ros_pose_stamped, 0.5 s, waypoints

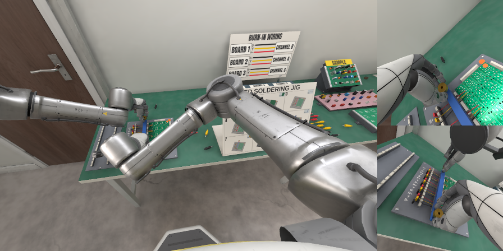R 486 145 47, 0 0 -100, 98 -18 -1, 21, tips 15 32 134, 26 69 135, 7 69 135, -11 43 64. L 706 147 47, 0 0 -100, -98 18 0, 21, tips 15 -32 134, 26 -70 135, 7 -69 135, -11 -43 64. Base. Camera 134 -7 598, 65 -10 -75, -15 -99 0
right_pose: {position: {x: 0.4859, y: 0.1451, z: 0.0466}, orientation: {x: -0.769, y: -0.639, z: 0.001, w: 0.002}}
right_gripper: {position: 0.0209}
right_thumb: {thumb_x: 0.0155, thumb_y: 0.0320, thumb_z: 0.1343}
right_index: {index_x: 0.0259, index_y: 0.0690, index_z: 0.1351}
right_middle: {middle_x: 0.0067, middle_y: 0.0692, middle_z: 0.1350}
right_ring: {ring_x: -0.0108, ring_y: 0.0434, ring_z: 0.0640}
left_pose: {position: {x: 0.7061, y: 0.1468, z: 0.0469}, orientation: {x: -0.640, y: 0.768, z: 0.002, w: 0.001}}
left_gripper: {position: 0.0212}
left_thumb: {thumb_x: 0.0155, thumb_y: -0.0319, thumb_z: 0.1345}
left_index: {index_x: 0.0258, index_y: -0.0699, index_z: 0.1352}
left_middle: {middle_x: 0.0066, middle_y: -0.0688, middle_z: 0.1348}
left_ring: {ring_x: -0.0108, ring_y: -0.0431, ring_z: 0.0642}
base: {forward: 0.0000, left: 0.0000, turn_left: 0.000}

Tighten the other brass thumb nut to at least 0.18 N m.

right_pose: {position: {x: 0.4867, y: 0.1438, z: 0.0474}, orientation: {x: -0.300, y: -0.954, z: 0.002, w: -0.001}}
right_gripper: {position: 0.0246}
right_thumb: {thumb_x: 0.0154, thumb_y: 0.0312, thumb_z: 0.1337}
right_index: {index_x: 0.0255, index_y: 0.0695, index_z: 0.1350}
right_middle: {middle_x: 0.0065, middle_y: 0.0692, middle_z: 0.1347}
right_ring: {ring_x: -0.0109, ring_y: 0.0433, ring_z: 0.0679}
left_pose: {position: {x: 0.7064, y: 0.1447, z: 0.0470}, orientation: {x: -0.955, y: 0.297, z: 0.000, w: -0.001}}
left_gripper: {position: 0.0247}
left_thumb: {thumb_x: 0.0156, thumb_y: -0.0324, thumb_z: 0.1342}
left_index: {index_x: 0.0258, index_y: -0.0702, index_z: 0.1356}
left_middle: {middle_x: 0.0066, middle_y: -0.0700, middle_z: 0.1352}
left_ring: {ring_x: -0.0108, ring_y: -0.0431, ring_z: 0.0680}
base: {forward: -0.0001, left: 0.0001, turn_left: 0.002}
